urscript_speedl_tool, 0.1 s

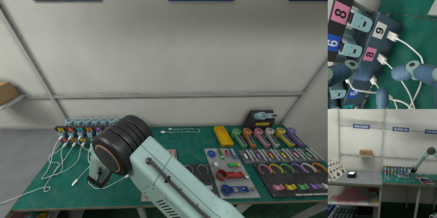R -236 649 477, 9 48 87, -10 87 -48, 29, tips 0 -22 132, 19 11 133, -20 11 132. Base. Camera 731, 0 59 81, 100 0 0

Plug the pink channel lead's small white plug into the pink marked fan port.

speedl(in_tool([0.072, 0.013, -0.095, -0.31, 0.87, 0.94]), a=5)
rq_move(203)
set_thumb([0.000, 0.000, 0.000])
set_index([0.000, 0.000, 0.000])
set_middle([0.000, 0.000, 0.000])
set_base([0.000, 0.000, 0.00])
